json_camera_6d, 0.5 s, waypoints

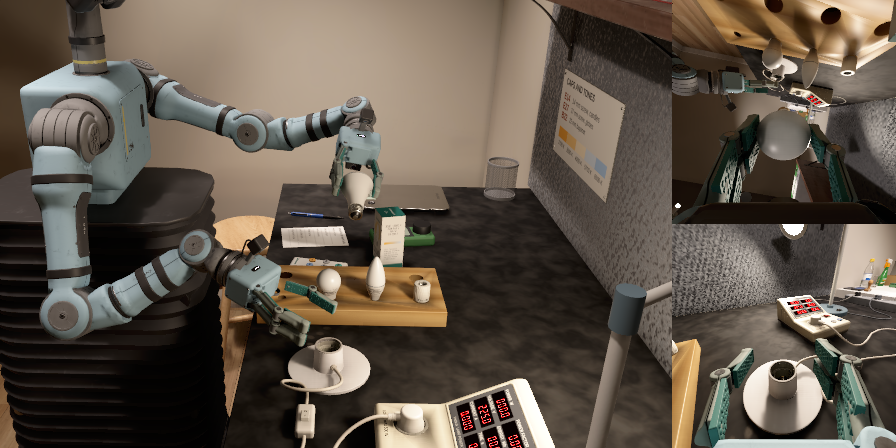R -35 146 1043, 83 44 -34, -51 34 -79, 75. L 39 -73 1244, -4 69 -72, 98 18 12, 60. Camera 646, 2 -91 -40
{"right": {"position": [-0.035, 0.146, 1.043], "rotation": [0.225, -0.832, -0.508, -0.507, 0.345, -0.790], "gripper": 0.075}, "left": {"position": [0.039, -0.073, 1.244], "rotation": [-0.212, 0.698, 0.685, 0.976, 0.182, 0.117], "gripper": 0.060}}

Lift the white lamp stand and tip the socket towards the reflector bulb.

{"right": {"position": [-0.035, 0.146, 1.043], "rotation": [0.225, -0.831, -0.508, -0.508, 0.346, -0.789], "gripper": 0.075}, "left": {"position": [0.010, -0.065, 1.236], "rotation": [-0.823, 0.341, 0.453, 0.542, 0.710, 0.449], "gripper": 0.056}}
